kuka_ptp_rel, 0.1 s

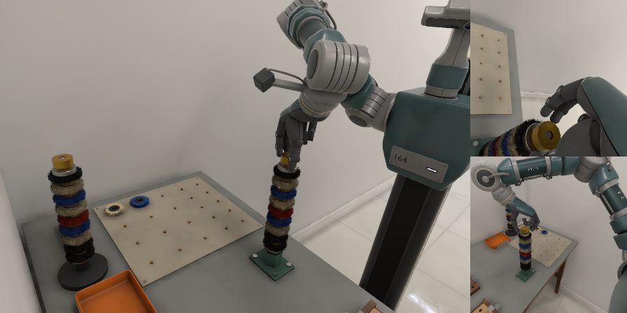R joints 132 17 -125 87 -51 114 -5, 475 -108 283, -1 0 -100, -55 -84 0, 43, tips 16 18 124, 24 76 126, 7 76 125, -10 41 66, -21 39 60. Torso joints 589. Base. Camera 922 235 535, -60 -68 -43, -77 64 8

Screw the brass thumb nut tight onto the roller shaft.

PTP_REL {A1 0.73, A2 1.46, A3 1.71, A4 4.04, A5 -5.51, A6 -1.94, A7 -7.74}
GRIP(43.3)
